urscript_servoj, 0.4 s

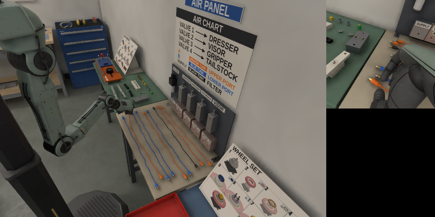R joints -13 -11 115 -7 -61 45, 527 115 42, 16 36 -92, 91 -40 0, 9, tips 22 37 129, 23 76 131, 8 53 90, -13 48 79. Torso joints 744. Base. Camera -123 -789 889, 61 52 -60, 65 -76 1
servoj([-0.2221, -0.1960, 2.0041, -0.1215, -1.0707, 0.7923])
rq_move(235)
set_thumb([0.022, 0.037, 0.129])
set_index([0.023, 0.076, 0.131])
set_middle([0.008, 0.053, 0.090])
set_ring([-0.013, 0.048, 0.079])
set_torso([0.744])
set_base([0.000, 0.000, 0.0000])

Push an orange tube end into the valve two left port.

servoj([-0.2281, -0.1863, 1.9796, -0.1410, -1.0483, 0.8109])
set_thumb([0.022, 0.036, 0.128])
set_index([0.023, 0.074, 0.130])
set_middle([0.008, 0.053, 0.089])
set_base([0.000, 0.000, 0.0001])
